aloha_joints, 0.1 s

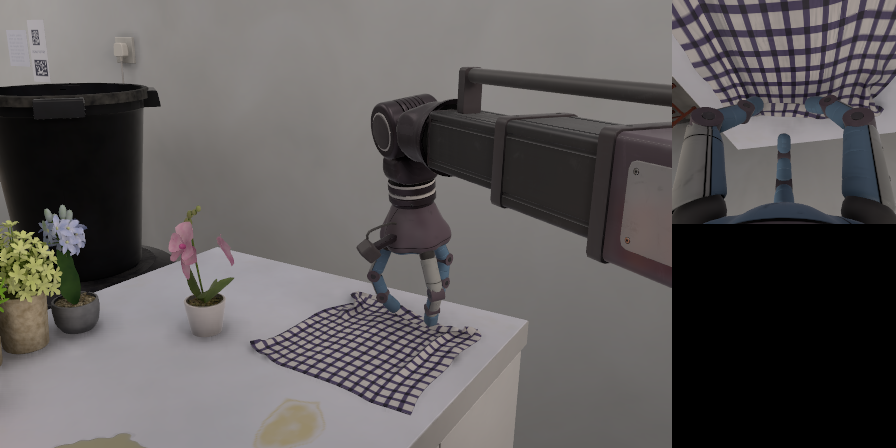R joints -11 109 109 -8 -87 8, 717 98 1013, 9 -13 -99, 99 7 8, 55, tips 0 -35 147, 31 18 146, -30 18 147. Torso joints 776. Camera -77 369 1367, 94 -18 -28, -19 -98 0
[-0.199, 0.109, 0.109, -0.144, -1.511, 0.136, 0.38, 0.000, -0.035, 0.147, 0.031, 0.018, 0.146, -0.030, 0.018, 0.147, 0.776]

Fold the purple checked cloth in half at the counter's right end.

[-0.199, 0.109, 0.109, -0.146, -1.510, 0.137, 0.38, 0.000, -0.035, 0.147, 0.030, 0.018, 0.147, -0.031, 0.018, 0.147, 0.773]
